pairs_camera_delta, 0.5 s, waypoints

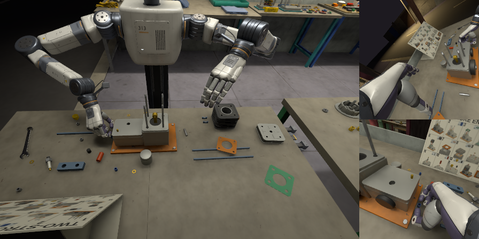R -302 55 755, 38 61 69, 9 72 -69, 11, tips 17 27 106, 18 63 107, 6 43 74, -10 40 66, -21 39 60. L 115 -83 577, -16 77 62, 63 -40 67, 96, tips 15 12 123, 21 -106 124, 4 -106 125, -13 -107 122, -28 -104 102. Base. Camera 626, 5 -69 -72

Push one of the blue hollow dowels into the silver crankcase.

R: position x=-1 y=+8 z=+2 rotation rx=+0.3 ry=+0.4 rz=+1.3 grip=-1 thumb thumb_x=+0 thumb_y=+2 thumb_z=+0 index index_x=-1 index_y=+2 index_z=+0 middle middle_x=+0 middle_y=+1 middle_z=+1 ring ring_x=+0 ring_y=+1 ring_z=+1 little little_x=+1 little_y=+0 little_z=-1 | L: position x=+0 y=+0 z=+0 rotation rx=+0.1 ry=+0.0 rz=-0.1
